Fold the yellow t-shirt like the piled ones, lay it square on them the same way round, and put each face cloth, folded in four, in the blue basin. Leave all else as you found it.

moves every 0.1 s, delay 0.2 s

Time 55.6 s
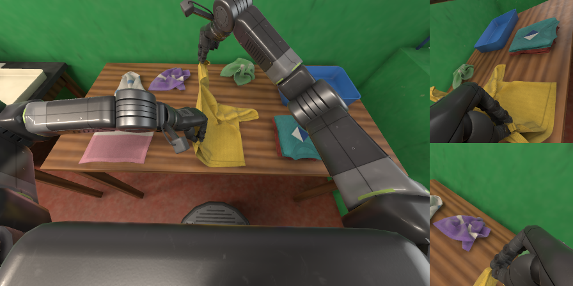C560 R486585387472596500481494598000t515539625i524547625m506549626r490543556l478542551e559570313 L485606313504600500429503430000t514462625i524451625m507450626r490457556l478458551e387566290

R480519500500501502500 L480519499501500503500
R485514499501500502500 L484515499
R490510499 L489510499500500502500
R496505499500500501500 L495505499
hold
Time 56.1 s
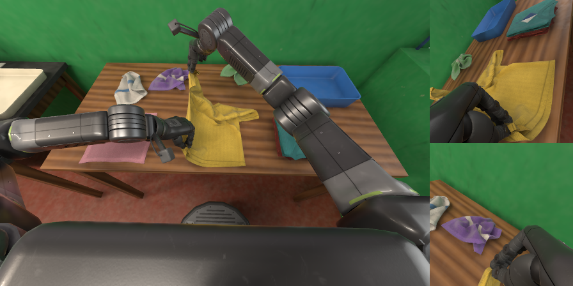C560 R477594387469595501481493598000t515539625i524547625m506549626r490543556l478542551e553574312 L476615313500600500429500430000t514462625i524451625m507450626r490457556l478458551e380567282

hold
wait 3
L502499499
R502498499
hold
hold
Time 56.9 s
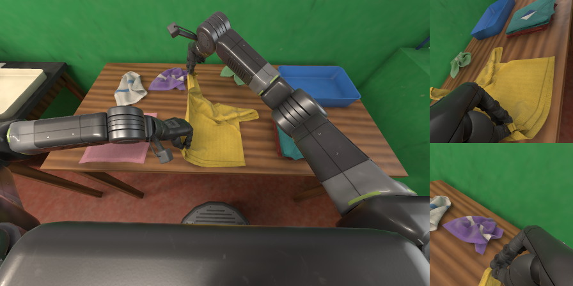C560 R476595387469595500481493598000t515539625i524547625m506549626r490543556l478542551e552574312 L475616313500600500429500430000t514462625i524451625m507450626r490457556l478458551e380567281

R501498499
hold
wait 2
Re504494502
Re509485505
R501498499e513477506
